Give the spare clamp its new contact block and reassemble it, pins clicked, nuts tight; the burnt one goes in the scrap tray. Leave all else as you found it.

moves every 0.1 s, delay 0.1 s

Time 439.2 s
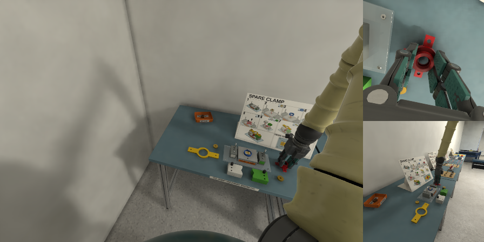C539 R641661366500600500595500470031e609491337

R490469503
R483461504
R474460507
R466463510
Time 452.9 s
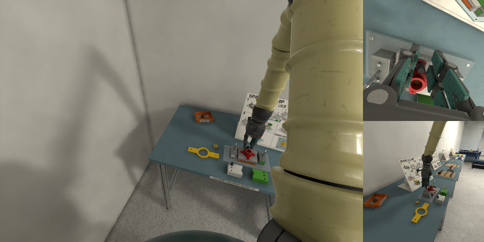C539 R599653392501600500595500470024e570487349

R493487493
R486490485
R477492476
R470492469
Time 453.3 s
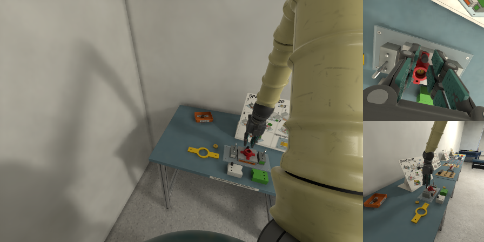C539 R596648389501600500595500470024e567482345

R466494466
R466497465499500501500
R466500465
R467502466
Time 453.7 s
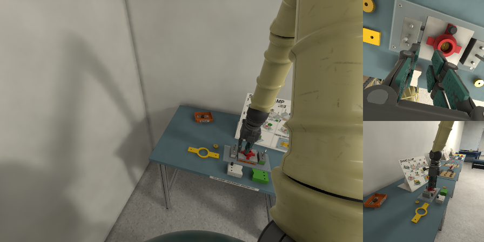C539 R583646375500600500595500470024e561475339

R469505469
R475507474
R484509484
R492509492
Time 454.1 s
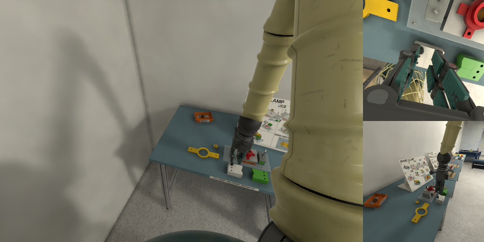C539 R570648362500600500595500470024e558473336

R497506497
hold
hold
hold
